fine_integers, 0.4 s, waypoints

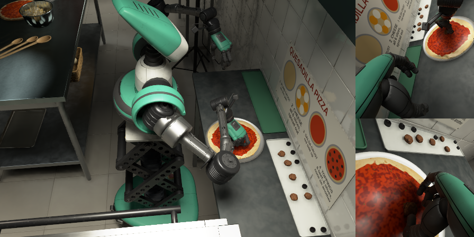R 369 -133 23, -1 1 -100, 70 -72 -1, 25, tips 16 19 106, 17 75 107, 6 43 73, -10 40 64, -22 40 58. L 330 190 236, 1 1 -100, -59 81 0, 62, tips 15 -8 124, 24 -85 125, 6 -86 125, -9 -40 66, -21 -39 59. Base. Camera 32 -1015 1162, 6 68 -73, 100 -9 -1
36929,-13350,2286,-28954,-11793,26,2527,1629,1865,10642,1654,7469,10723,613,4314,7312,-953,4005,6426,-2154,3970,5840,33032,19005,23574,-9646,29783,41,6230,1451,-832,12419,2369,-8534,12544,599,-8590,12518,-949,-3994,6581,-2098,-3921,5937,0,0,0

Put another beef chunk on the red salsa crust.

49667,-21387,3610,-28951,-11795,43,2565,1622,1824,10642,1648,7544,10710,614,4325,7466,-953,4014,6509,-2150,3879,5927,33029,18996,23582,-9644,29782,41,6192,1454,-819,12418,2361,-8567,12542,597,-8593,12515,-952,-3999,6534,-2048,-3933,5926,2,1,0
